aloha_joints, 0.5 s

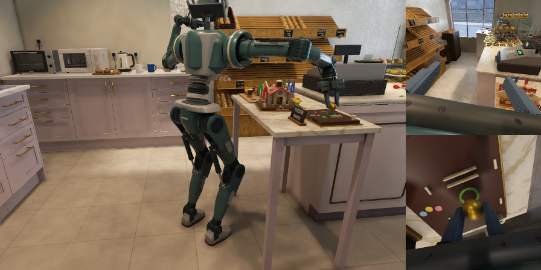R joints 82 98 -94 101 -108 83 -42, 308 -602 933, -7 -28 -96, 75 -65 14, 33. L joints 31 63 42 129 -89 83 0, 363 352 1353, 91 -39 -12, -41 -88 -24, 110. Torso joints 419. Base. Camera -1009 -1085 1226, 64 69 -34, 73 -68 -1
[0.538, 1.098, 0.725, 2.244, -1.557, 1.449, 0.006, 1.00, 1.429, 1.702, -1.644, 1.756, -1.878, 1.453, -0.736, 0.30, 0.419, 0.000, 0.000, 0.000]

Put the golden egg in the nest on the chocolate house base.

[0.528, 1.092, 0.733, 2.249, -1.558, 1.449, 0.003, 1.00, 1.580, 1.864, -1.755, 1.740, -1.662, 1.212, -0.779, 0.28, 0.421, 0.000, 0.000, 0.000]
